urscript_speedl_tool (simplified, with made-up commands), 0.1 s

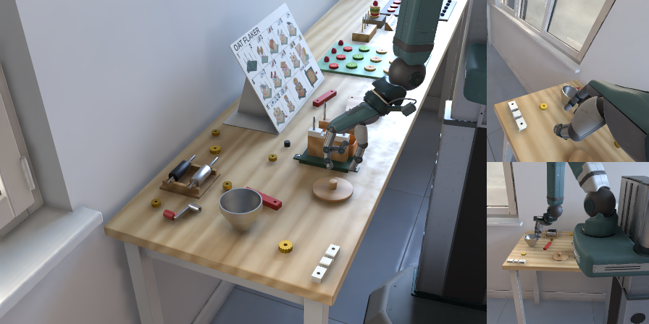R 182 673 1013, -13 95 -28, -99 -12 4, 20, tips 15 22 124, 16 72 126, 6 43 74. Base. Camera 849, -3 54 84, 100 5 0

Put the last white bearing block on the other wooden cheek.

speedl(in_tool([0.000, 0.000, 0.000, 0.00, 0.00, 0.00]), a=5)
rq_move(200)
set_thumb([0.000, 0.000, 0.000])
set_index([0.000, 0.000, 0.000])
set_middle([0.000, 0.000, 0.000])
set_base([0.255, 0.001, 0.05])
